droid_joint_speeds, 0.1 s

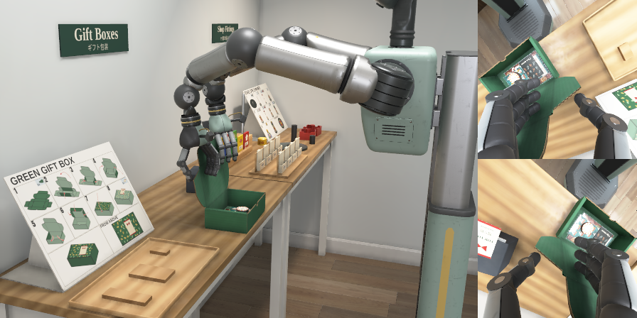R joints 108 6 -127 65 -71 39 16, 607 -103 958, -17 -1 -99, -64 76 10, 54, tips 0 -37 145, 23 35 147, 0 35 146, -23 35 147. L joints 108 10 -125 67 -73 37 18, 601 120 958, -18 0 -98, 58 81 -11, 54, tips 0 37 145, 23 -35 147, 0 -35 146, -23 -35 146. Torso joints 739. Base. Camera -15 1545 1408, 32 -91 -25, -94 -33 2

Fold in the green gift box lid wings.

[-0.08, -0.02, 0.10, -0.08, -0.13, -0.04, 0.43, 0.56, 0.000, 0.000, 0.000, 0.000, 0.000, 0.000, 0.000, 0.000, 0.000, 0.000, 0.000, 0.000, -0.07, 0.02, 0.12, -0.01, -0.09, -0.09, 0.48, 0.56, 0.000, 0.000, 0.000, 0.000, 0.000, 0.000, 0.000, 0.000, 0.000, 0.000, 0.000, 0.000, 0.000, 0.000, 0.000, 0.00]
